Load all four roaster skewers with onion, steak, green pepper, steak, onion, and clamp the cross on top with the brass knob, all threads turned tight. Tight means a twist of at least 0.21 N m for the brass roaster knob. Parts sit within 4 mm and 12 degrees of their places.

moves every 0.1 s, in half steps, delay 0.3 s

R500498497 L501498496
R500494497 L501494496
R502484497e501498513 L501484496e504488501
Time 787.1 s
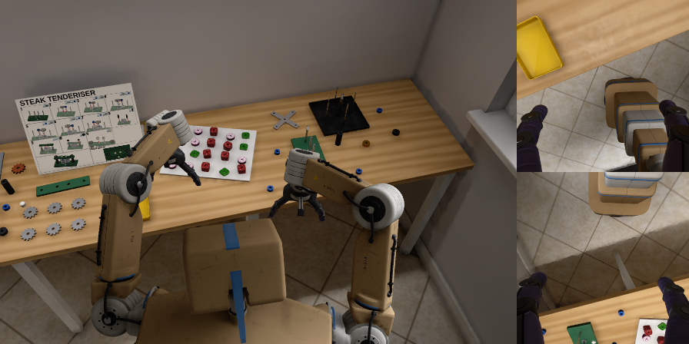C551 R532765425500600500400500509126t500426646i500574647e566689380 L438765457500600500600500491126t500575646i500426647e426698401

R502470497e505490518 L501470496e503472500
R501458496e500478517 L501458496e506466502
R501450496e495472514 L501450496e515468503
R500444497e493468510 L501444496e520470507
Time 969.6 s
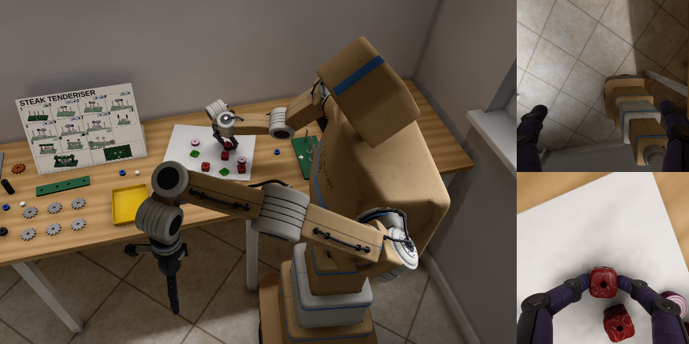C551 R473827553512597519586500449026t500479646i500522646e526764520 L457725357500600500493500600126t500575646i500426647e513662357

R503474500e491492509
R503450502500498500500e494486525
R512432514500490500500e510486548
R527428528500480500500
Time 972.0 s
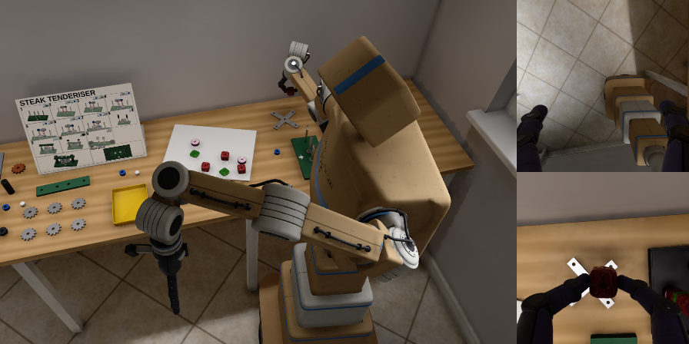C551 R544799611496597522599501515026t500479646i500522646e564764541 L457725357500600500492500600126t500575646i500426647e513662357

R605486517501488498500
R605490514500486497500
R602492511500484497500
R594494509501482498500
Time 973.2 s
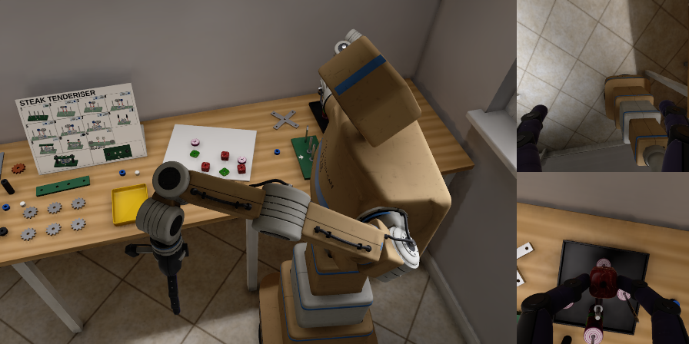C551 R590795619491597521593500537026t500479646i500522646e574758548 L457725357500600500492500600126t500575646i500426647e513663358

R504508501
R503512500
R501516498
R502522497
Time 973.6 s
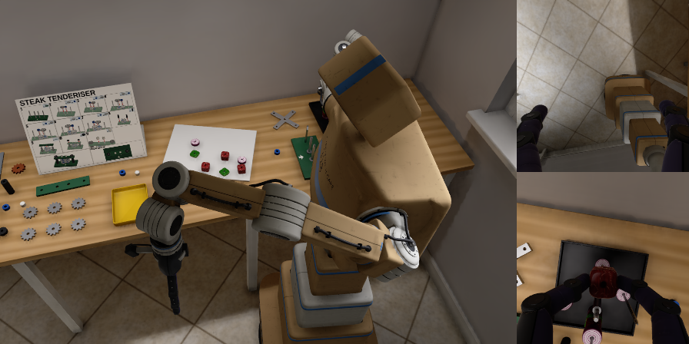C551 R590796619491597521593500536026t500479646i500522646e573758548 L457725357500600500493500600126t500575646i500426647e513663358

R502536497
R501548498
R501558498
R501566498
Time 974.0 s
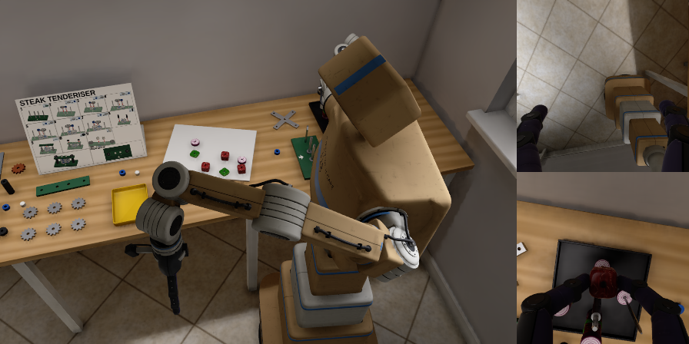C551 R590802619492597521593500537026t500479646i500521646e571759547 L457725357500600500492500600126t500575646i500426647e513663358

R502564497
R504556498
R503542500
R501528498t500508498i500489497
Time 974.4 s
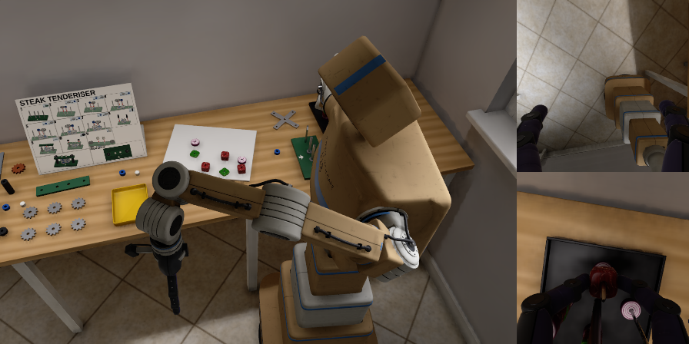C551 R590816619491597521593501536026t500479646i500522646e568760547 L457725357500600500492500600126t500575646i500426647e513663358

R502512497t500503499i500496499
R502502497t500499500i500501500
R503498500500500500500t500497500i500503500
Rt500496500i500504500
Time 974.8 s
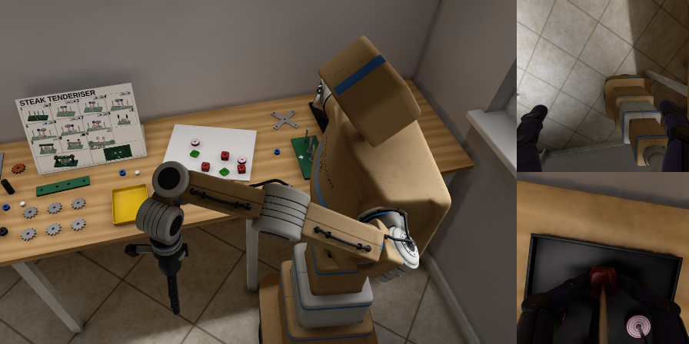C551 R590824619491597521593500537026t500479646i500522646e567759547 L457725357500600500492500600126t500575646i500426647e513662358

hold
Rt500497500
hold
hold
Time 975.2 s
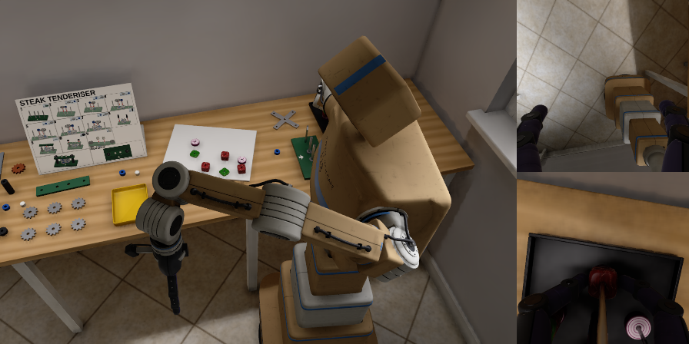C551 R590824620492597521593500537035t500474646i500526647e567759547 L457725357500600500492500600126t500575646i500426647e513662358

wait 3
R502474497
R501448496
R500422497
R501404498
R497394498
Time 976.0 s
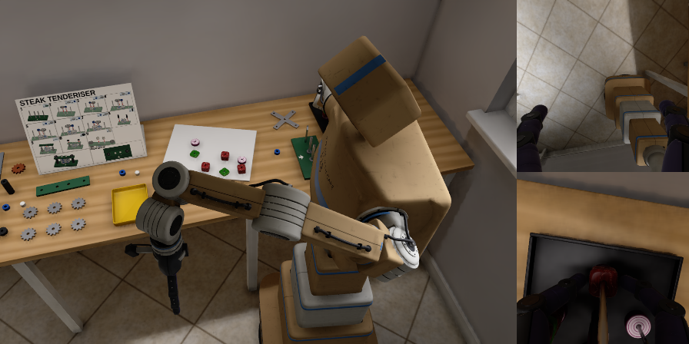C551 R590820619492597521593500537037t500473646i500527647e567760547 L457725357500600500492500600126t500575646i500426647e513662358

R487398494499498502500
R455432481499494502500
R421470467500490503500
R405494458500488503500
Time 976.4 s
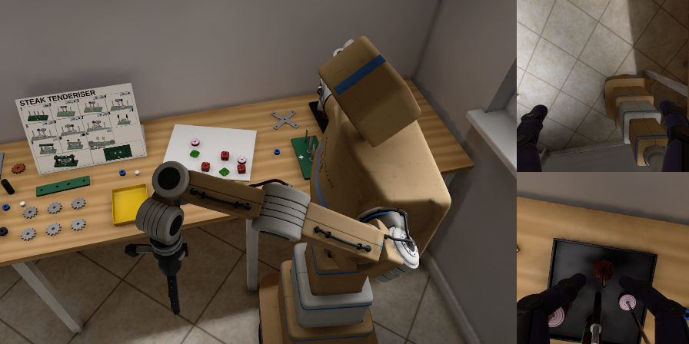C551 R590803619492597522593499536037t500473646i500527647e571759546 L457725357500600500493500600126t500575646i500426647e513662358

R402504456500488503500
R403510454502486504500e468532455
R405514451502484504500e466530454
R408516450500482503500
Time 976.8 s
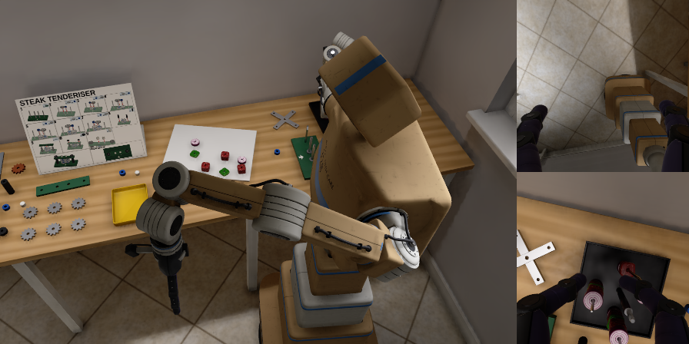C551 R572795612490597522590499543037t500473646i500527647e569765539 L457725357500600500492500600126t500575646i500426647e513663358

R407520447500480503500
R407520445502478504500
R407518445502478504500
R410516444502478504500
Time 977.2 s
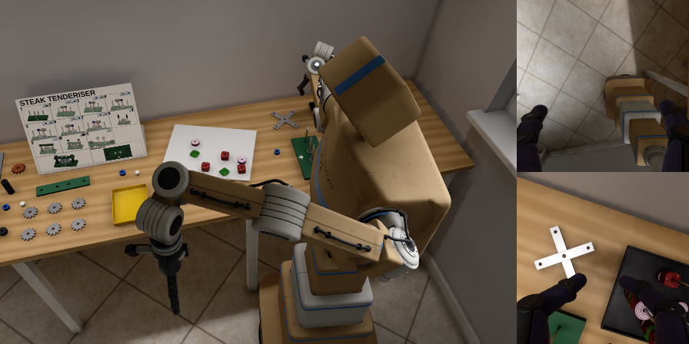C551 R554798603487597522585499552037t500473646i500527647e565770531 L457725357500600500493500600126t500575646i500426647e513662358

R414514442502478504500
R411510438502474504500
R414506438500474503500
R417504434499474504500
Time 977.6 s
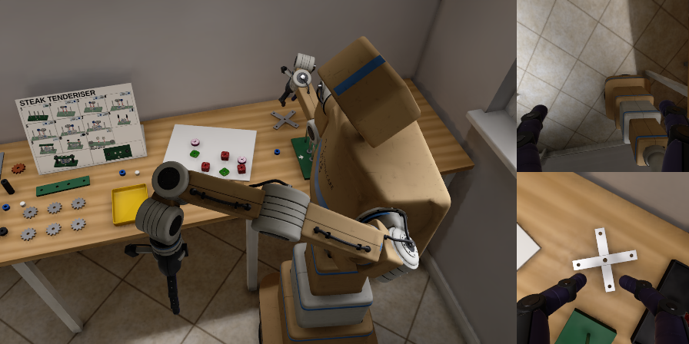C551 R531803590482596521575499567037t500473646i500527647e560775520 L457725357500600500492500600126t500575646i500426647e513662358

R418502433501472506500
R416498432502470504500
R422498431500470503500
R420500429499470504500
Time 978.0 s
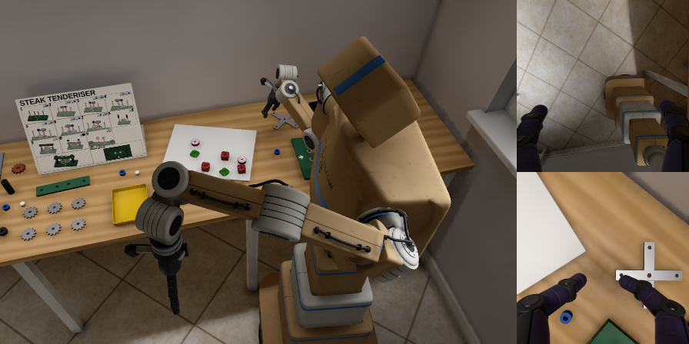C551 R514805578478596519563500578037t500473646i500527647e557776515 L457725357500600500492500600126t500575646i500426647e513662358

R421502428499470504500
R423506425499470504500
R428508425501470506500
R431514427502470504500
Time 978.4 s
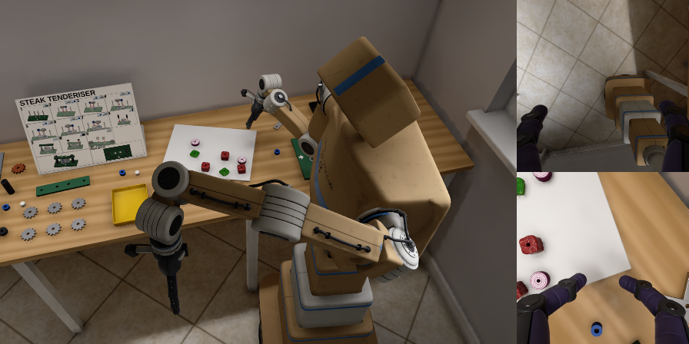C551 R495805563472595514544500590037t500473646i500527647e553776510 L457725357500600500492500600126t500575646i500426647e513662358

R439520433500474503500
R455528449498480503500
R474530467498488503500
R490520486500494503500
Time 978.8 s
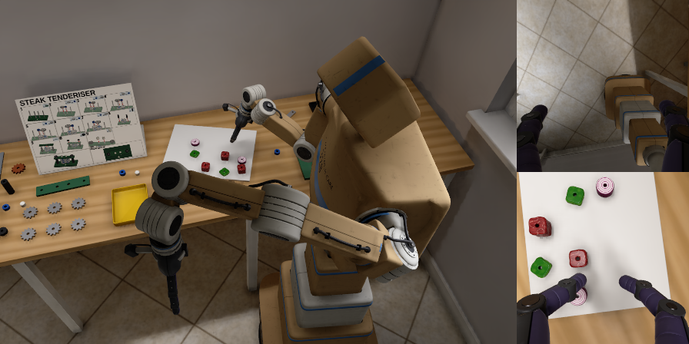C551 R477809545468594507520499598037t500473646i500527647e547776504 L457725357500600500493500600126t500575646i500426647e513662358

R501504496
hold
hold
hold
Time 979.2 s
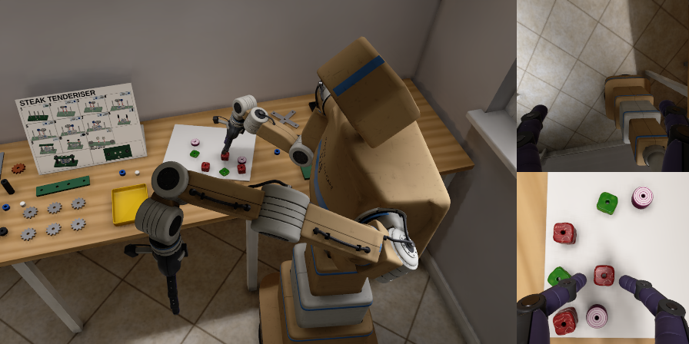C551 R471814539466594504512500599037t500473646i500527647e545775499 L457725357500600500493500600126t500575646i500426647e513662358

hold
R502498501
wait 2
R503498500
hold
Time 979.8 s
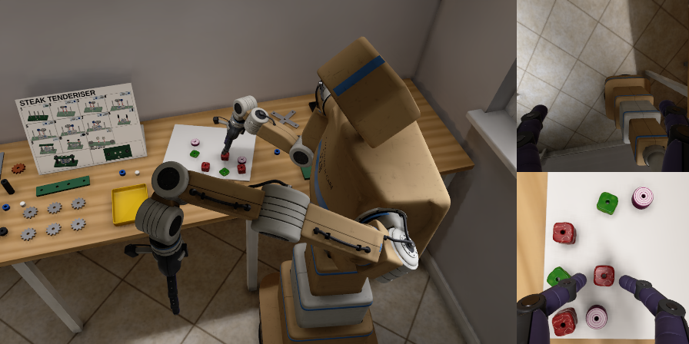C551 R471814539466594504512500599037t500473646i500527647e545775499 L457725357500600500492500600126t500575646i500426647e513662358

hold
R502514501
R500530503500502500500
R500540503
R502544501
R501536498
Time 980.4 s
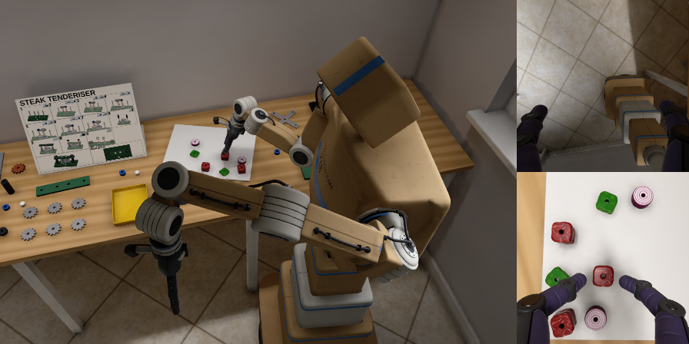C551 R471817539466594504512500599037t500473646i500527647e544775497 L457725357500600500493500600126t500575646i500426647e513662358

R502524497
R503510500
R503500500
hold
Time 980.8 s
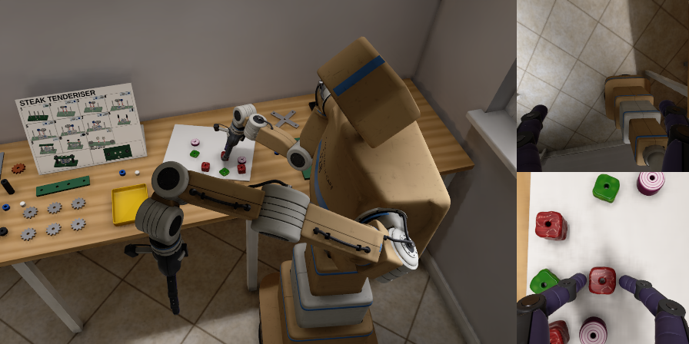C551 R471826540466594504513501599037t500473646i500527647e543775494 L457725357500600500493500600126t500575646i500426647e513662358

Rt500506500i500495500
hold
Rt500506500i500495500
R502498501t500501500i500499500
Rt500504498i500494498
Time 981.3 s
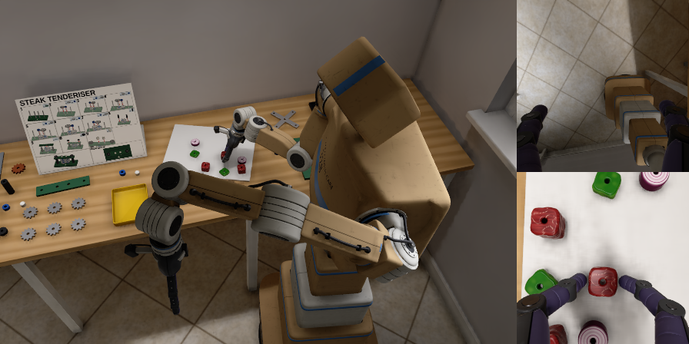C551 R471827540466594504513500599032t500476646i500525647e543775493 L457725357500600500492500600126t500575646i500426647e513662358

Rt500508497i500488496
Rt500511496i500485495
Rt500510497
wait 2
R503472500
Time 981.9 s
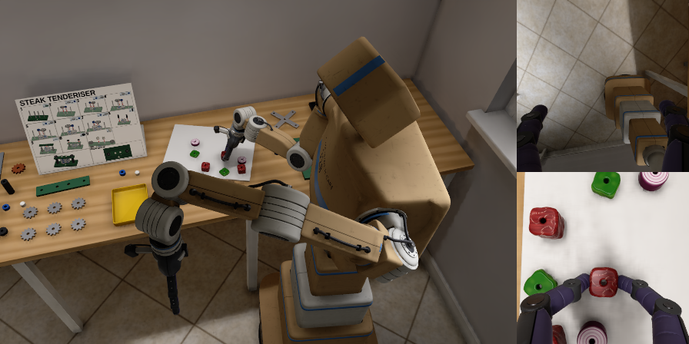C551 R471827540466594504513500599026t500479646i500522646e543775493 L457725357500600500493500600126t500575646i500426647e513662358

R503448502500502500500
R513432519500508500500
R527424538500514500500
R540438562498524499500
R550460579498530499500
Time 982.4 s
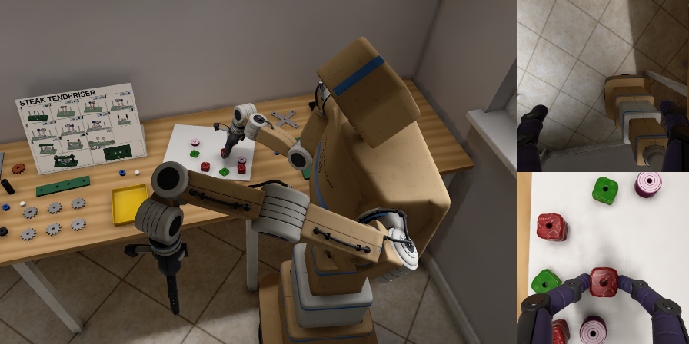C551 R472820540466594505514500599026t500479646i500522646e545775498 L457725357500600500493500600126t500575646i500426647e513662358

R559470587500534500500
R564476586500536500500
R569482583500536500500
R573484578501534498500
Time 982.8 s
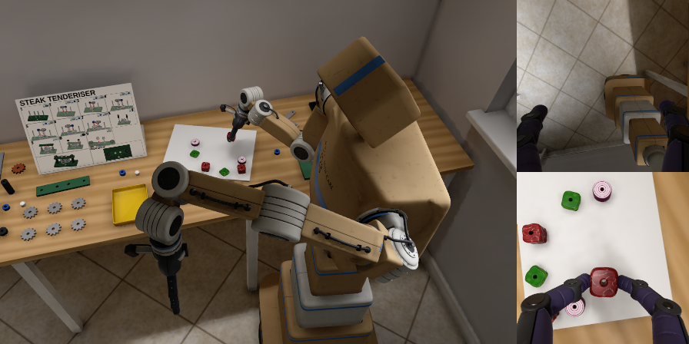C551 R481809555467594511533500595026t500479646i500522646e547775508 L457725357500600500493500600126t500575646i500426647e513662358

R577488575501534498500
R581492573501536498500
R582494572501536498500
R586494570501534498500
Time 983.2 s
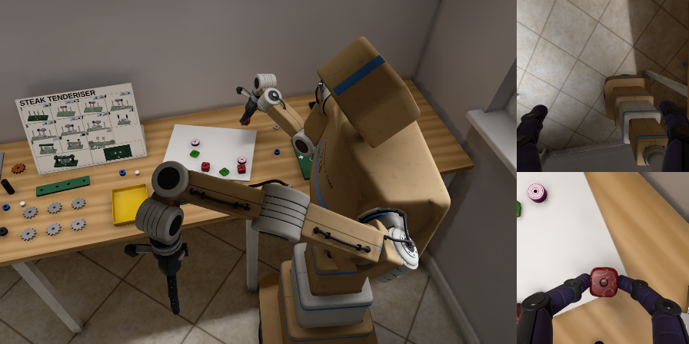C551 R496805573471594519556501583026t500479646i500522646e551775514 L457725357500600500492500600126t500575646i500426647e513662358

R587494563501532498500
R589492557501530498500
R594488554501528498500
R599486547501528498500
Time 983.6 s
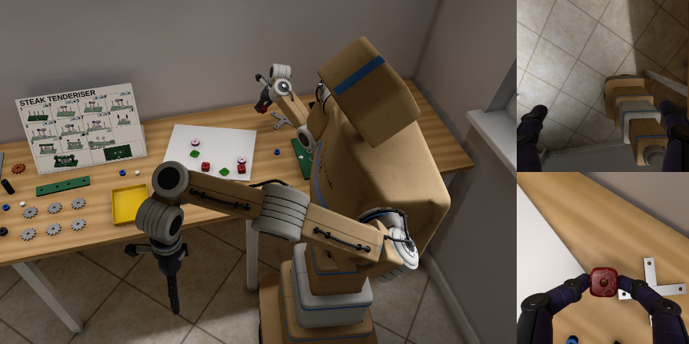C551 R514805589477594525576501565026t500479646i500522646e554774520 L457725357500600500493500600126t500575646i500426647e513662358

R601484541501524498500
R602482535501520498500
R606480530501518498500
R605478524501516498500
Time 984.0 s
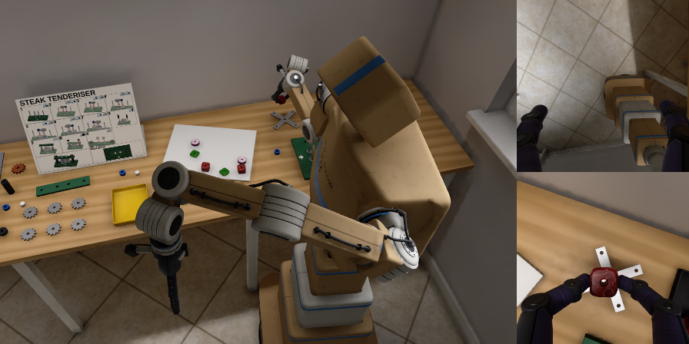C551 R534803601483594530588501548026t500479646i500522646e558773525 L457725357500600500493500600126t500575646i500426647e513662358

R606478520501512498500
R607480514500508500500
R611482509500506500500
R610486506
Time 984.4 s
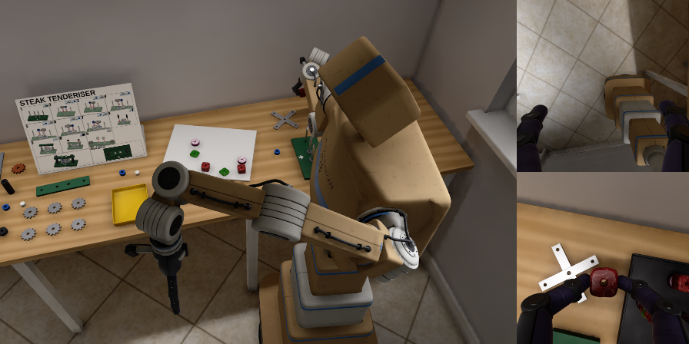C551 R554799607487594532593501538026t500479646i500522646e562771529 L457725357500600500492500600126t500575646i500426647e513662358

R613488503
R610490499
R608492495500498497500
R605494493500496497500
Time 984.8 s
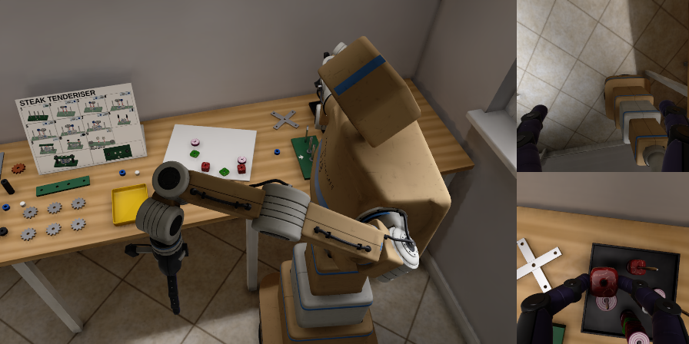C551 R578796609487594532594501533026t500479646i500522646e567768534 L457725357500600500492500600126t500575646i500426647e513662358

R583494492501496498500
R558496494501496498500
R532498496
hold
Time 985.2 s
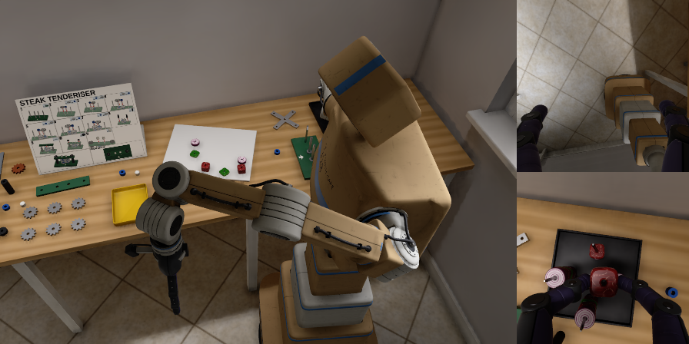C551 R603795609486594532594501535026t500479646i500522646e575763541 L458725357500600500492500600126t500575646i500426647e513663358

R504496498500500497500
hold
R502498497
R502500497
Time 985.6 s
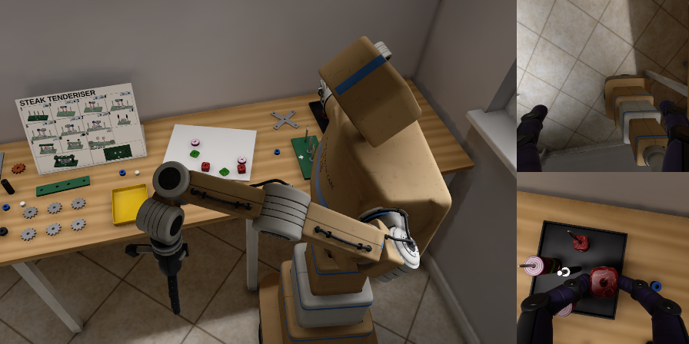C551 R609795609486594532593501537026t500479646i500522646e577762542 L458725357500600500492500600126t500575646i500426647e513663358

R502502497
R502508497
R502512497
R501516498
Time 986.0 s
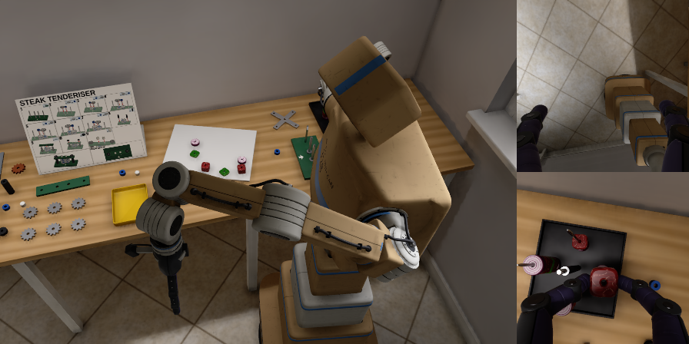C551 R609795608487594532593500537026t500479646i500522646e577762542 L458725357500600500493500600126t500575646i500426647e513663358

R501522498
R501536498
R501550498
R501560498
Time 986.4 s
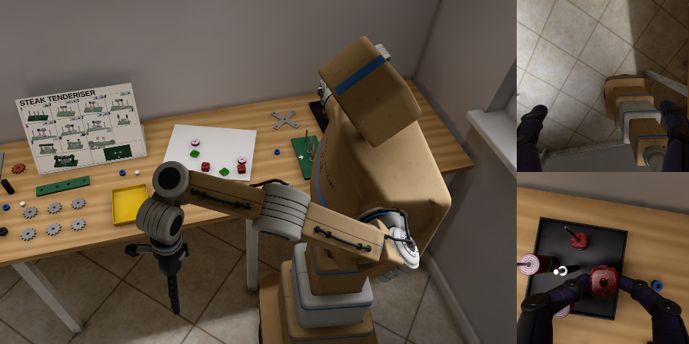C551 R609798608487594532593500537026t500479646i500522646e576763541 L457725357500600500492500600126t500575646i500426647e513663358

R502562497
R502564497
R504560498
R501544498
